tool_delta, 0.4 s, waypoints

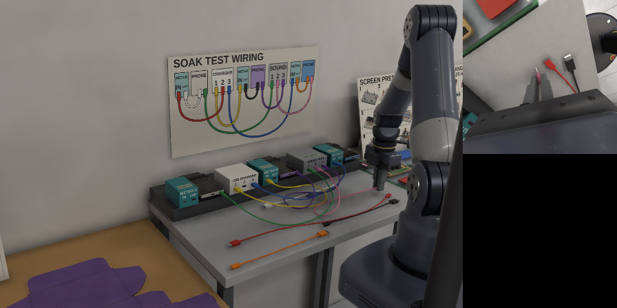R 460 562 1224, 0 100 0, 37 0 -93, 8. Base. Camera 591, 0 35 94, 100 -1 0

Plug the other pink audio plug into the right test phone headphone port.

R515474444500500446492 B500500500
